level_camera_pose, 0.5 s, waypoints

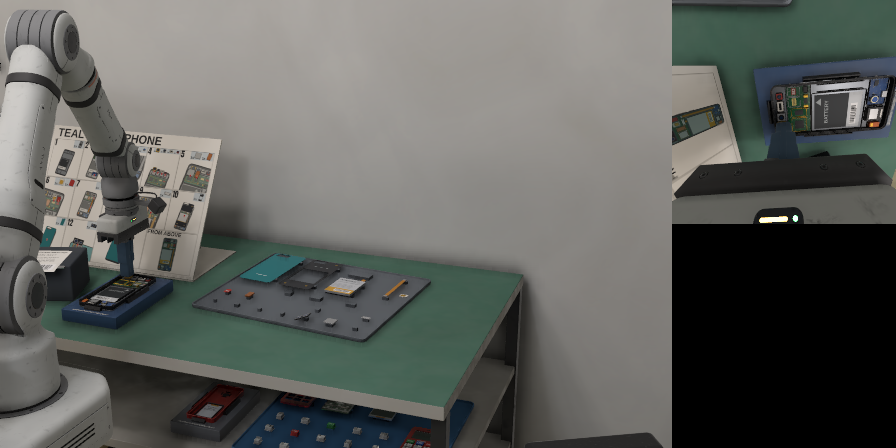R -419 690 1813, 0 100 0, -37 0 -93, 0. Base. Camera 1539, 0 31 95, 100 1 0
R395673703500600500463500407000 B500500500

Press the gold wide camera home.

R393670704500600500463500407003
